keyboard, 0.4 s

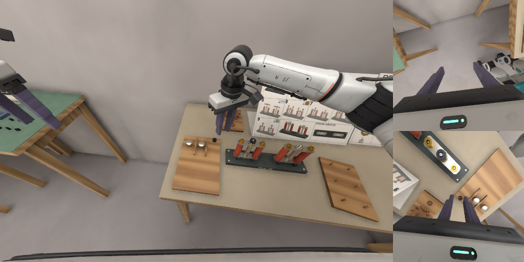R 106 389 355, 0 100 0, -90 0 -44, 30. L -459 269 278, 0 100 0, 98 0 -20, 92. Base. Head -1 48. Camera 497, 0 75 67, 100 0 0

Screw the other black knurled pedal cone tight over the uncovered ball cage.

R> a19 f36 w15 q27
